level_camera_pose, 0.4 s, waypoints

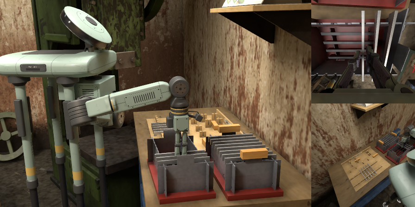R 77 493 1149, 1 100 0, 14 0 -99, 15. Base. Camera 630, -1 26 97, 100 3 0
R519623537501600500514500401015 B500500500

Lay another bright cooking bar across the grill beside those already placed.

R520610541501600500514500401015
